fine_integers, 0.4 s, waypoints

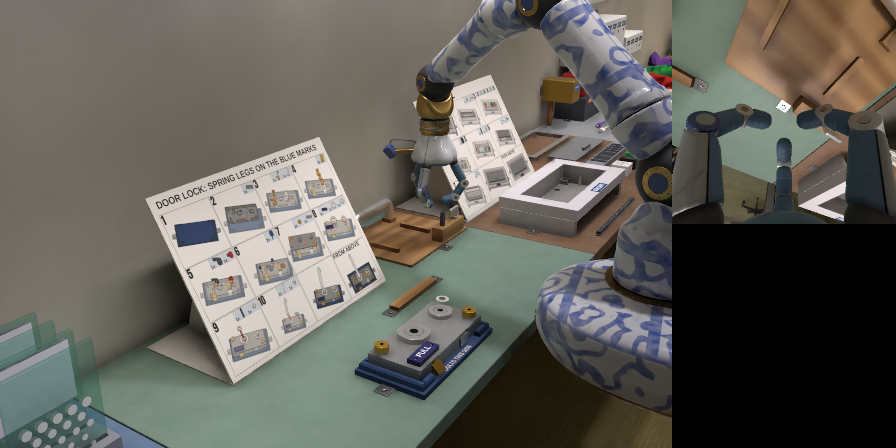R 504 -266 919, -3 2 -100, -10 -100 -2, 31, tips 0 -23 132, 21 12 132, -20 12 133. Base. Camera 68 1091 1426, 41 -84 -36, -90 -43 -2
50410,-26595,91882,-31155,1482,437,3100,0,-2346,13242,2050,1192,13227,-2011,1182,13264,0,0,0

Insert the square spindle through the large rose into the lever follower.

49695,-31169,93296,-31305,2543,-13,3084,0,-2281,13233,1974,1135,13216,-2057,1187,13210,3,-2,-1
